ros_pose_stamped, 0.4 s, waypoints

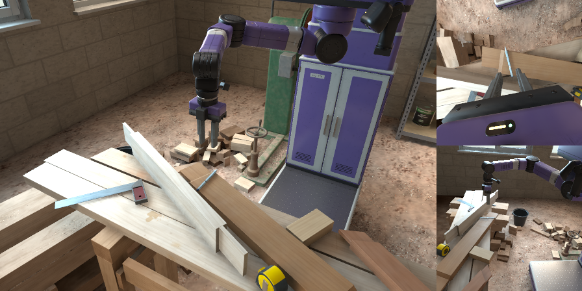R 842 -224 202, 0 0 -100, 0 100 0, 36. Camera 1633 261 781, -73 -41 -54, -50 87 1
pose: {position: {x: 0.8418, y: -0.2241, z: 0.2021}, orientation: {x: -0.001, y: -1.000, z: -0.001, w: 0.001}}
gripper: {position: 0.0362}

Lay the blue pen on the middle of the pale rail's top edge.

pose: {position: {x: 0.8446, y: -0.2246, z: 0.0858}, orientation: {x: -0.001, y: -1.000, z: -0.001, w: 0.001}}
